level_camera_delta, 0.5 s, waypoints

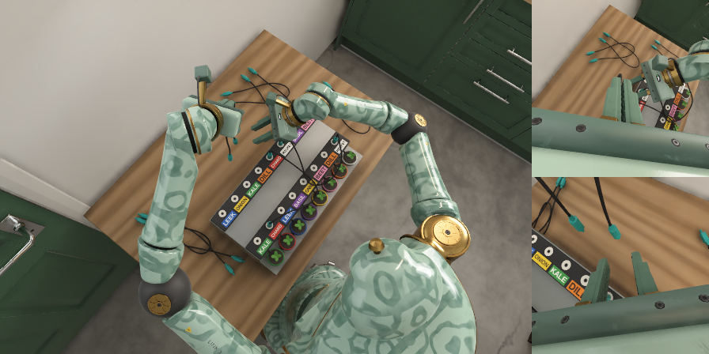R 18 871 425, -69 72 -9, -13 -1 99, 30. L -52 661 391, 24 70 67, 95 -2 -31, 2. Base. Camera 1030, 5 95 32, 100 -5 0

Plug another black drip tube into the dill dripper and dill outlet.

R448518490500500496500 L500500500500500500502 B500500500
